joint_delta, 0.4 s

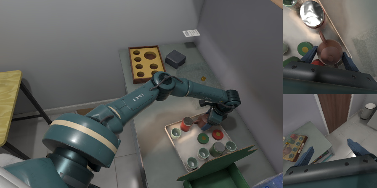R joints -8 89 26 132 -113 66 45, 455 -351 983, 77 2 -63, 3 -100 1, 110. L joints 65 68 -79 52 -93 84 159, 408 614 697, -18 1 -98, 9 100 0, 79. Torso joints 264. Base. Camera 236 86 1479, -18 58 -79, 94 33 2

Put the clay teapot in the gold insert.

R500497501500500502498500 L509508502513497511505490 B500500500
